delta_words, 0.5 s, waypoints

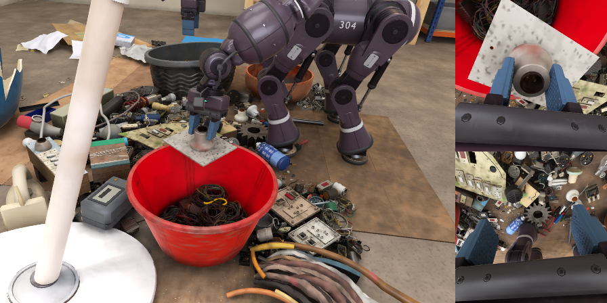R -109 298 1266, 0 100 0, 7 0 100, 94. L -37 446 802, -14 97 -19, -92 -6 40, 41. Camera 719, 3 53 85, 100 -6 0

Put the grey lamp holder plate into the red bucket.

R away 1 tipaway 0 L right 40 down 63 near 37 tipaway 1 ccw 10 tipright 1 close 8
